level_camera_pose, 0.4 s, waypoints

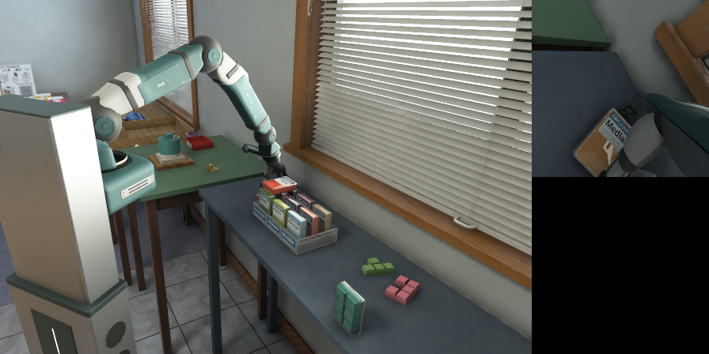R 37 609 1295, -12 96 -24, 62 26 74, 96, tips 15 -19 119, 21 109 123, 4 113 121. Base. Camera 643, 1 39 92, 100 -2 0
R509652574488596476562526574096t500500500i500500500m500500500 B500500500

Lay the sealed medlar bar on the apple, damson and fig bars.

R509654573498599488566510574096t500499499i500506497m500501499
